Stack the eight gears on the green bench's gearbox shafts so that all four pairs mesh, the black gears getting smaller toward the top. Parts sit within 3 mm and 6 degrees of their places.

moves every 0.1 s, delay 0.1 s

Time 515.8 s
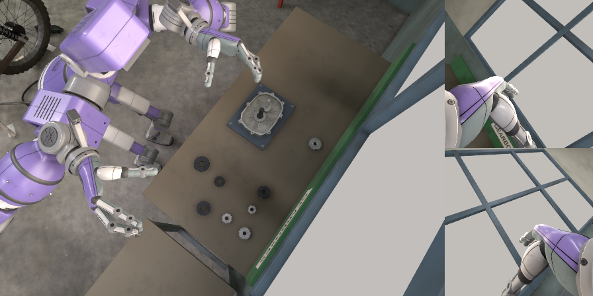C575 R462642264598515484492459409096t515488623i521606624m504606625r487607622e362678255 L503657335519509402402500481096t515512623i521394624m504394625r487393622e495710418

hold
Rm500498500
Ri498500500m500481499r500489501
Ri496500500m500456485r500458494
Ri495500500m502445462r502437467
Rm502460457r503450448
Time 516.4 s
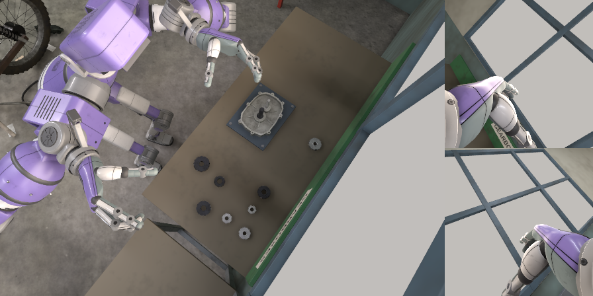C575 R462642264598515484492459409085t515488623i518605624m504571617r487576620e362678255 L503657335519509402402500481096t515512623i521394624m504394625r487393622e495710418

Ri498500500m502483470r502479458
Rr501497480
Rm500499494r500499493
Rm500500495r500500495
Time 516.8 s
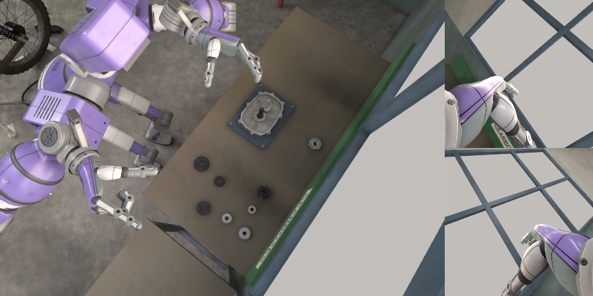C575 R462642264598515484492459409071t515488623i515605624m506543579r490540570e362678255 L503657335519509402402500481096t515512623i521394624m504394625r487393622e495710418

Lm500502500
Li498500500m500519499r500511501
Li496500500m500544485r500542494
Li495500500m502554462r502563467
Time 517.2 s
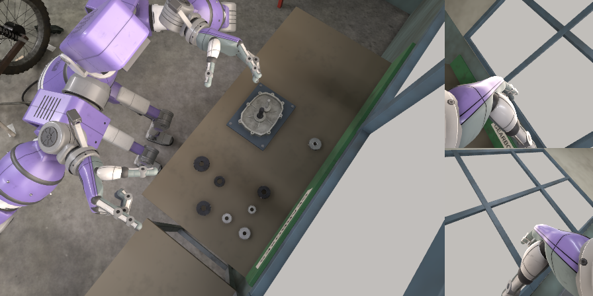C575 R462642264598515484492459409072t515488623i515606624m506543574r490540566e362678255 L503657334519509402402500481096t515512623i520394624m504407625r487401622e495710418

Lm502540457r503550448
Li498500500m502517470r502522457
Lr501502478
Lm500501494r500500492
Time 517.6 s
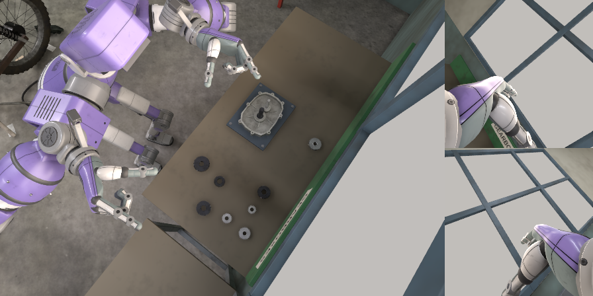C575 R462642264598515484492459409072t515488623i515606624m506543574r490540566e362678255 L503657334519509402402500481071t515512623i515395624m506457579r490460570e495710418

Lm500500495r500500496
R500498500 L500498500r500500498e500503495
R499492500e499493500 L499492500e499503486
R498485500e499486501 L499485500e497499481
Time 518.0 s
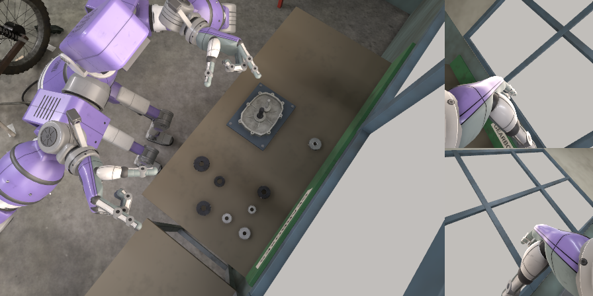C575 R461641264598515484492459409072t515488623i515606624m506543574r490540566e361676255 L503655335519509402402500481072t515512623i515394624m506457574r490460566e494710415

R498479501e498480502 L499478500e495493479
R499474501500500499500e498476503 L499474500500500499500e495488479
R499475501e497476503 L499475501e495487483
R500479500e497479502 L499479500e495487488
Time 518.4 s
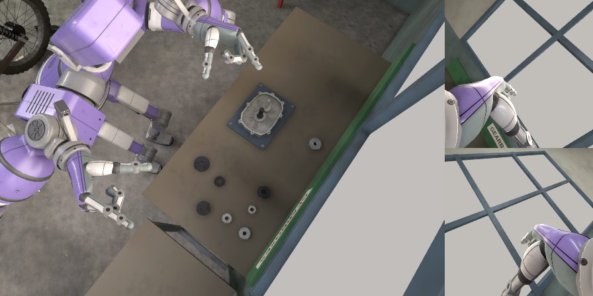C575 R461630264598514484491459409072t515488623i515606624m506543574r490540566e360667256 L502644335519509402402501481072t515512623i515394624m506457574r490460566e493705407

R500480500e498480502 L500481500e495487490
R499481500e498480501 L500481500e495487491
R499481500e497479501 L499481500e494487492
R499479500e496477502 L499478500e493485491
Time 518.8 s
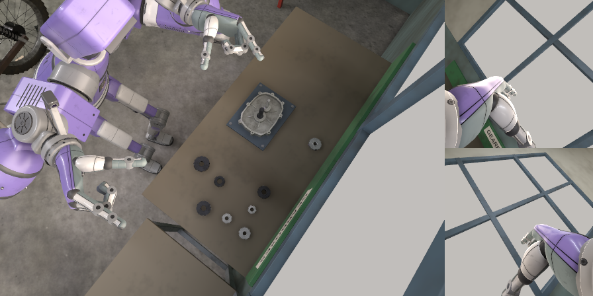C575 R460622264598514484491459409072t515488623i515606624m506543574r490540566e360660257 L502637335519509402402501481072t515512623i515394624m506457574r490460566e491701403

R500480500e497477502 L500480500e492486491
R500481500e497477502 L500481500e492487492
R501482500e496477502 L500482500e491487492
R501482500e497476502 L501482500e489488490
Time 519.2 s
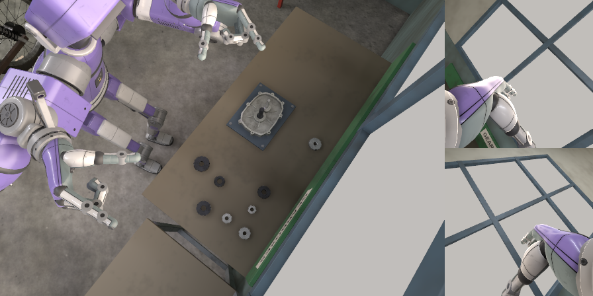C575 R460614264598514484491459409072t515488623i515606624m506543574r490540566e358650258 L502628335519509402402501481072t515512623i515394624m506457574r490460566e488694399

R502485500e497477501 L502486499e486492490
R503494499500500501500e498483499 L503495498500500501500e486500490
R503501498 L503501499e490504490
R502503499 L502503499
